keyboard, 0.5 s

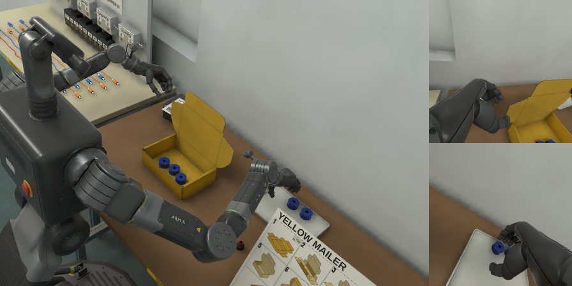R 363 1081 1018, 13 99 10, 81 -17 56, 54, tips 15 13 124, 22 81 126, 4 82 125, -12 82 122, -27 84 109. L -80 948 1360, 52 64 -57, -74 0 -67, 36, tips 15 -21 125, 21 -72 125, 4 -72 125, -13 -73 122, -27 -74 109. Base. Camera 1171, 8 66 75, 99 -12 0

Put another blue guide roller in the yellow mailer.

R> d54 f7 w3 e2 x1
